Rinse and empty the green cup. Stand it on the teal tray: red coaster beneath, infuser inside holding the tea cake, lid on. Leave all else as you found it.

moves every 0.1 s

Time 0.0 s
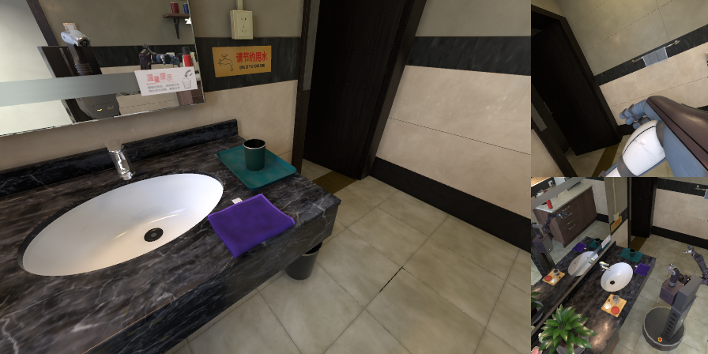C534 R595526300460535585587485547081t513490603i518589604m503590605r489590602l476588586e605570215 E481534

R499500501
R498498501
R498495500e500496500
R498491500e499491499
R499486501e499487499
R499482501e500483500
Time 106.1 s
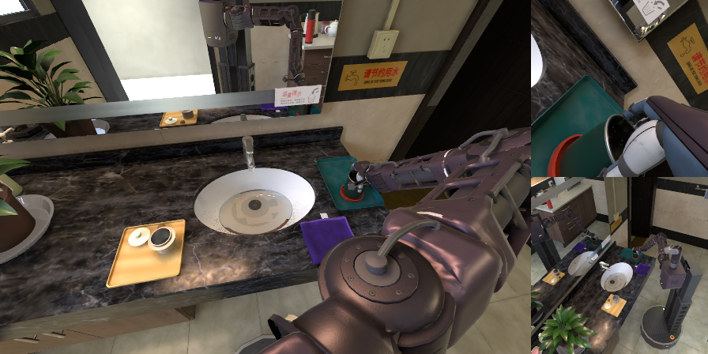C546 R582637379515596523497478597070t512496605i518578606m503579606r489576602l477574592e588549304 E456546

hold
R499501500t500511502i500493501m500494500r500498500l500501500
Rt500502500i500499500m500499500r500499500l500501500
Rt500498500i500502500m500502500r500502500l500502499
Rt500497499i500504500m500504500r500504500l500503499
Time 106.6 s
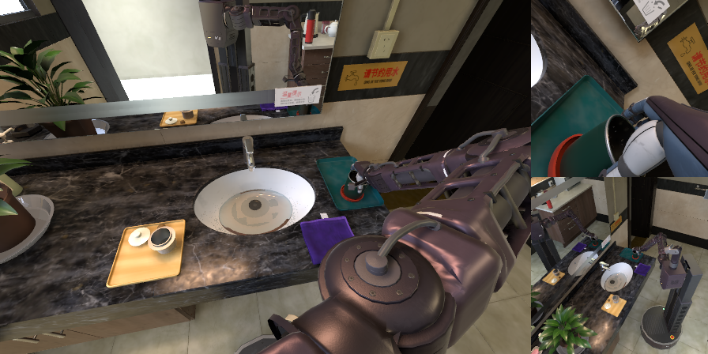C546 R582638379515596523497478597073t512494604i518579605m503580606r489577602l477574592e588550304 E456546

Rt500494498i500508500m500511500r500511500l500510496
Rt500489495i500514496m500513498r501514498l500515493
Rt500489494i500511496r501512498l500510495
Rt500496498i500505498m500504498l500505497
Rt500502501l499503498
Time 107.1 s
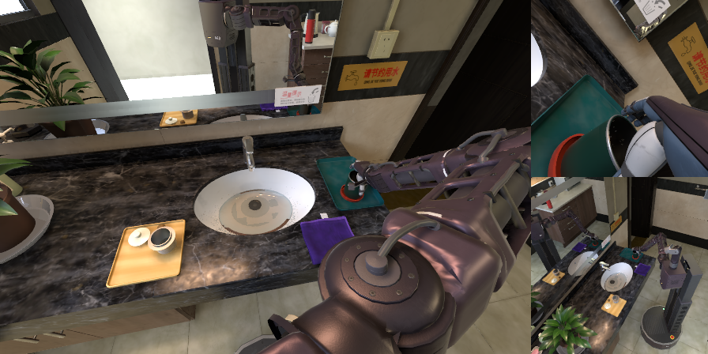C546 R582638379515596522497478597081t512482600i518594602m503594604r490594600l477588586e588550304 E456546

Rt501503502l499503498
Rt500502501l500502498
hold
R499496500
R499488500
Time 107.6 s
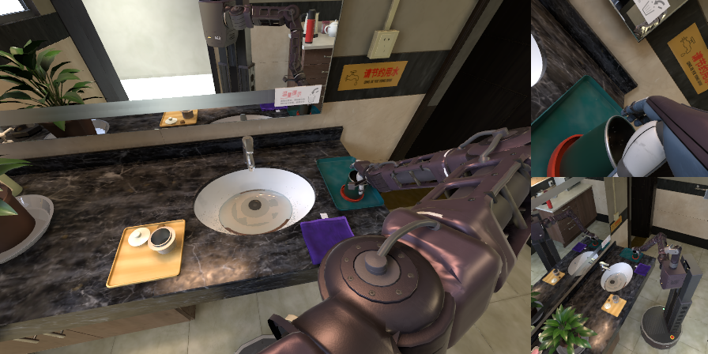C546 R582637379515596522497478597081t512485601i518593602m503594603r490594600l478587586e588549304 E456546

R499479499
R499471499
R499469499
R498474500
R498483500
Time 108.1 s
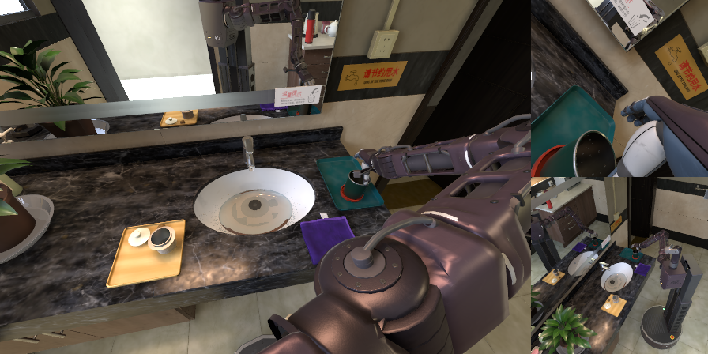C546 R582624379515596522497478597081t512485601i518593602m503594603r490594600l478587586e590541300 E456546

R499492500
hold
hold
hold
hold
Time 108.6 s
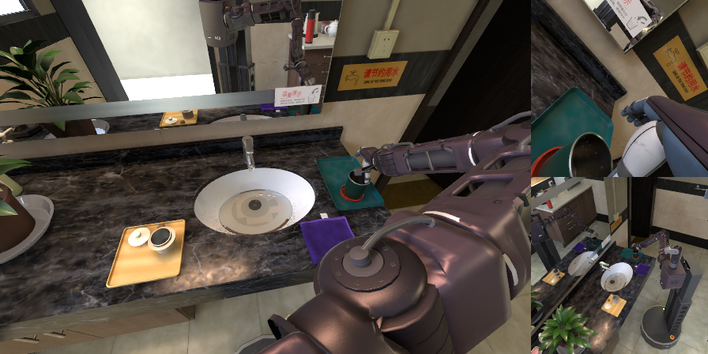C546 R582623379515596522497478597081t512485601i518593602m503594603r490594600l478587586e590539299 E456546

hold
Rl500501500
Ri499500500m500498500
Rt501501501i498499501m500483499r499490502l499501499
Rt500503501i496497501m501454485r500460495l501478505
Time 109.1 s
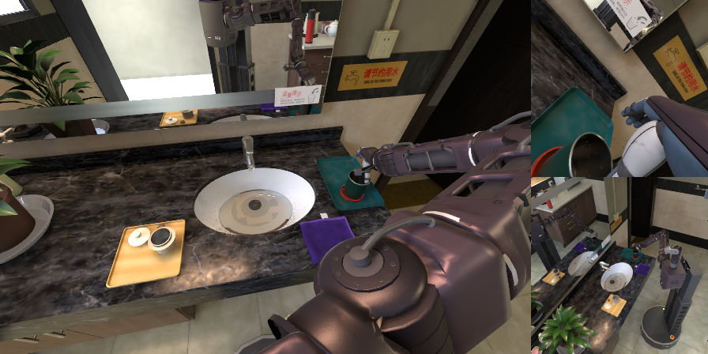C546 R582623379515596522497478597081t513486602i517593603m503581603r489586602l477587586e590539299 E456546

Rt500504502i496496502m501452470r501443471l504453494
Rm502466465r502456456l505449471
Rm501488478r501483465l503470463
Ri499500500r501497486l501492473
Rm500499494l500500491
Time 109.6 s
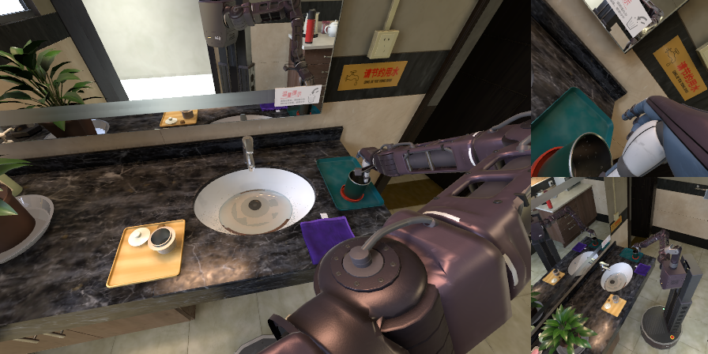C546 R582623379515596522497478597062t513489603i513589604m505537567r491533559l482532553e590539299 E456546

Rr500500498l501500498
Rt500501500i500499500r500501496l500501498
R493499498500499500500t500505501i500496501
R484497495500496499500t500506501i500494501r500500498
R472495491499492498500t500507502i500493502
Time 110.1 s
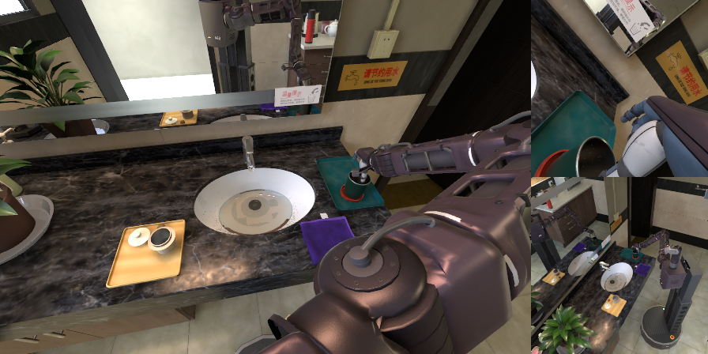C546 R578622378514596523493478597053t513495604i513584605m505537563r492534556l482533551e590539299 E456546

R461493487499489498500t500513502i500486502m500500498r500500498l501500498
R450492483498486497500t500506501i500494501m500500499r500500499l501500499
R443491481498483497500t500511501i500489501m500500498r500500498l500500498
R439490482498481497500t500495499i500505499m500500501r500500501l500500501
R438491483499481497500i500507499
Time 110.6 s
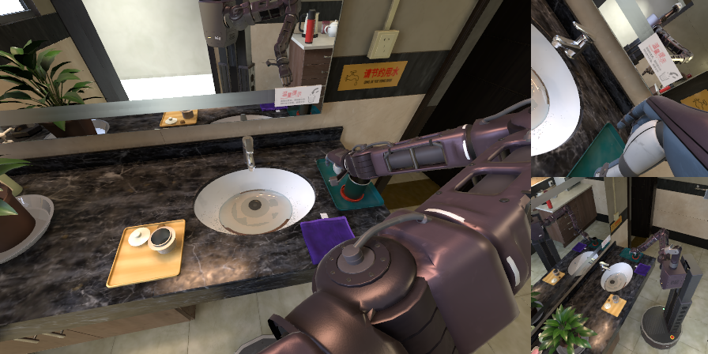C546 R551617369513596524465482592041t513503606i513575606m505537562r492534555l482533549e588535300 E456546

R436493485499482497500
R435493487499482497500
R434494490499481497500
R434495492499481497500
R435497491499481498500
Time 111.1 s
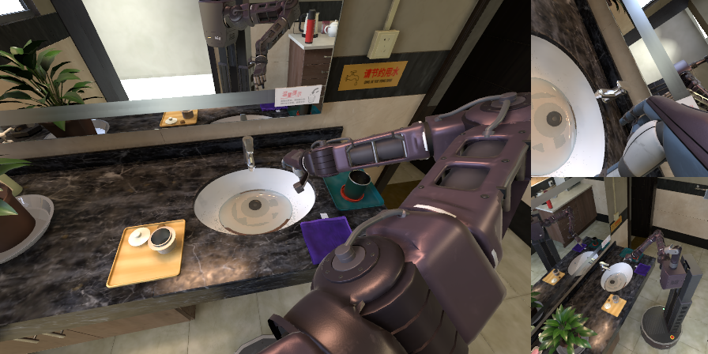C546 R517615364511596526436486576049t513498605i513580606m505537562r492534555l482533550e582540310 E456546

R434498489500481498500
R436499485500481498500
R436499482501481498500
R437500478501482498500
R439501475501482498500
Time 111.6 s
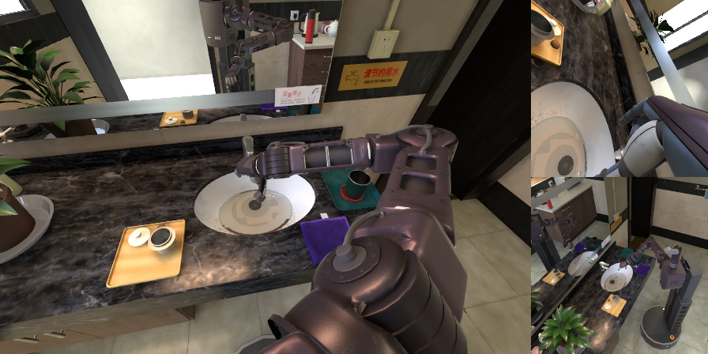C546 R484614355505595529414489551049t513498605i513580606m505537562r492534556l482533550e570561323 E456546

R441502472501482498500
R442503471501482498500
R441505471501482498500e452529514
R441506471501482498500e449524512
R441507471501482497500
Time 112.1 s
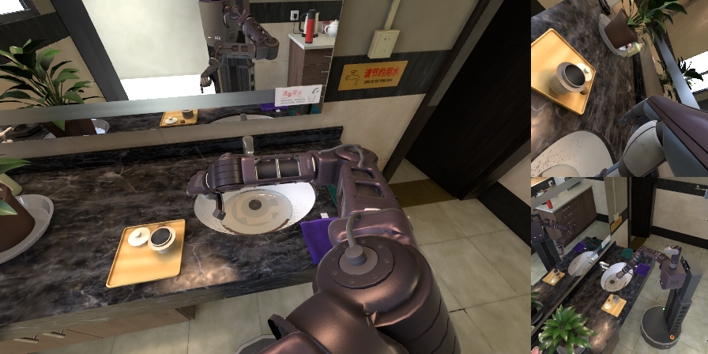C546 R454617340500595532402493520049t513498605i513580606m505537562r492534556l482533550e546578331 E456546

R442507472502481497500
R442508472502481498500
R443509473502482498500
R450514476501484498500
R461520481501487498500
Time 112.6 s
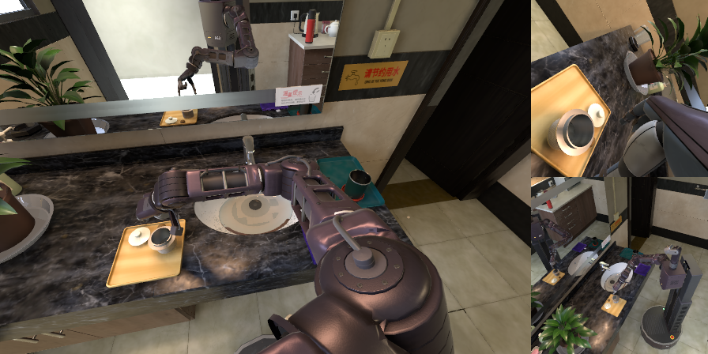C546 R426622328494594533401498489049t513498605i513580606m505537562r492534556l482533550e518586331 E456546

R476523488501492499500
R489522494
R498516497500499500500
hold
hold
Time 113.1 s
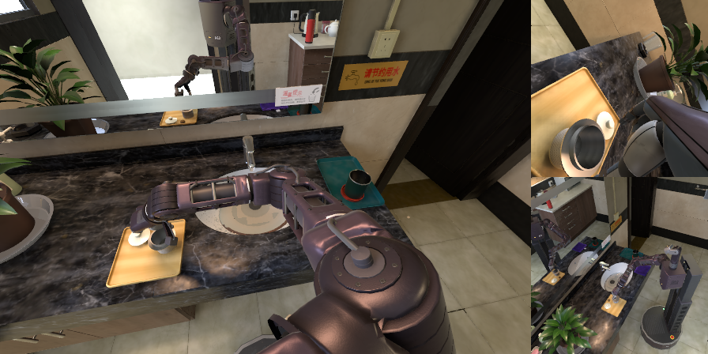C546 R421630325493594533401499483049t513498605i513580606m505537562r492534556l482533550e512590328 E456546

R500500499
hold
hold
R500499499
hold
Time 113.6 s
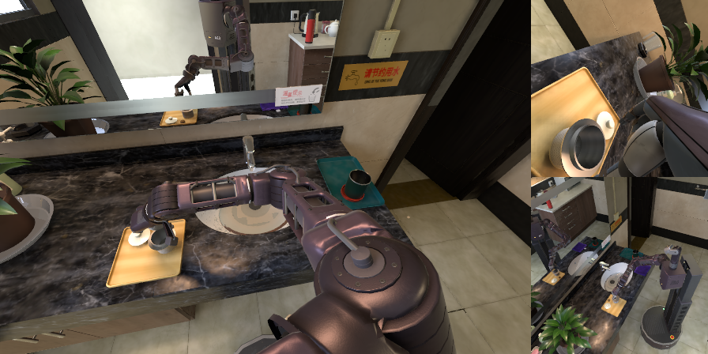C546 R421631325493594533401499483049t513498605i513580606m505537562r492534556l482533550e512590328 E456546

hold
hold
hold
hold
hold
